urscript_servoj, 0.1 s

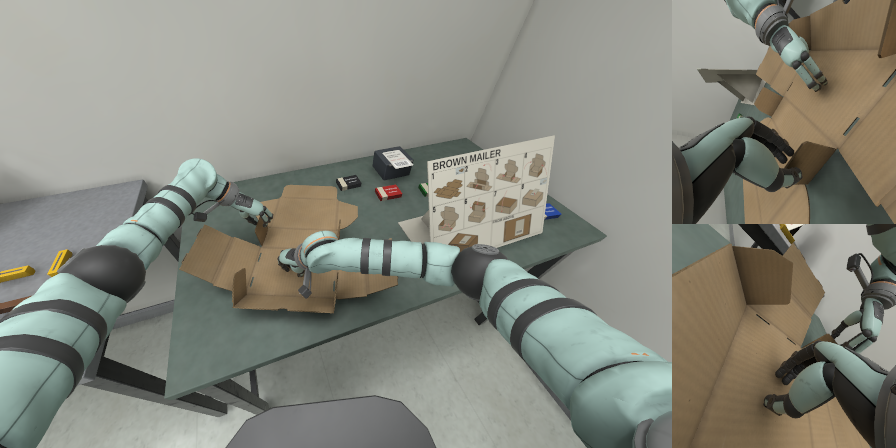R joints 62 23 -73 86 51 -56 43, 488 69 17, 13 -2 -99, 58 81 6, 25, tips 13 20 104, 18 58 105, 3 58 106. L joints 67 28 -38 36 118 -89 -71, 627 164 70, 21 -4 -98, 15 99 -1, 16, tips 13 -24 104, 18 -53 106, 4 -53 105. Torso joints 266. Base. Head -5 42. Camera 126 -8 592, 67 -7 -74, -9 -100 1
servoj([1.0903, 0.3960, -1.2667, 1.4962, 0.8944, -0.9749, 0.7469]) # right
rq_move(176) # right
set_thumb([0.013, 0.020, 0.104]) # right
set_index([0.018, 0.058, 0.105]) # right
set_middle([0.003, 0.058, 0.106]) # right
servoj([1.1678, 0.4905, -0.6607, 0.6247, 2.0671, -1.5479, -1.2378]) # left
rq_move(204) # left
set_thumb([0.013, -0.024, 0.104]) # left
set_index([0.018, -0.053, 0.106]) # left
set_middle([0.004, -0.053, 0.105]) # left
set_torso([0.266])
set_base([0.000, 0.000, 0.0000])
set_head([-0.0956, 0.7283])

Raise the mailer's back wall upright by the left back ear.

servoj([1.0769, 0.3917, -1.2699, 1.4770, 0.8682, -0.9448, 0.7346]) # right
rq_move(183) # right
set_thumb([0.012, 0.023, 0.104]) # right
servoj([1.1912, 0.4466, -0.6534, 0.5140, 2.0577, -1.5363, -1.3100]) # left
rq_move(228) # left
set_thumb([0.013, -0.027, 0.104]) # left
set_index([0.018, -0.047, 0.106]) # left
set_middle([0.004, -0.048, 0.105]) # left
